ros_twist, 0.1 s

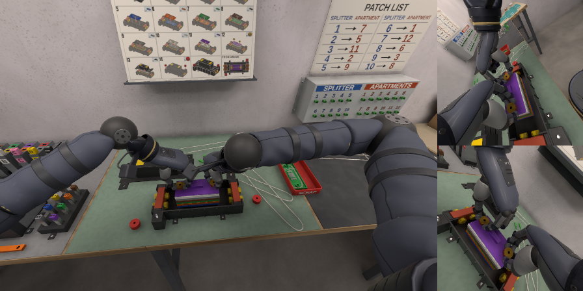R 458 -138 99, 0 0 -100, 100 10 0, 16, tips 15 33 123, 24 64 125, 6 64 124, -10 40 59, -21 40 54. L 486 -40 99, 0 1 -100, 7 100 1, 16, tips 17 -32 124, 24 -62 125, 6 -63 125, -10 -41 58, -21 -40 53. Base. Head -20 39. Camera 130 -30 517, 73 -27 -62, -35 -94 0

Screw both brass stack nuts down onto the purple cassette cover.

right_twist: {linear: {x: 0.000, y: 0.004, z: 0.001}, angular: {x: 0.02, y: -0.01, z: -1.97}}
right_gripper: {position: 0.001}
right_thumb: {thumb_x: 0.000, thumb_y: 0.000, thumb_z: 0.000}
right_index: {index_x: 0.000, index_y: 0.000, index_z: 0.000}
right_middle: {middle_x: 0.000, middle_y: 0.000, middle_z: 0.000}
right_ring: {ring_x: 0.001, ring_y: 0.005, ring_z: -0.010}
right_little: {little_x: 0.000, little_y: 0.000, little_z: 0.000}
left_twist: {linear: {x: 0.001, y: -0.002, z: 0.004}, angular: {x: -0.01, y: 0.00, z: -1.96}}
left_gripper: {position: 0.001}
left_thumb: {thumb_x: -0.011, thumb_y: -0.007, thumb_z: 0.000}
left_index: {index_x: 0.000, index_y: 0.000, index_z: 0.000}
left_middle: {middle_x: 0.000, middle_y: 0.000, middle_z: 0.000}
left_ring: {ring_x: 0.000, ring_y: 0.000, ring_z: 0.000}
left_little: {little_x: 0.000, little_y: 0.000, little_z: 0.000}
cmd_vel: {linear: {x: 0.000, y: 0.000}, angular: {z: 0.00}}
head: {pan: 0.00, tilt: 0.00}
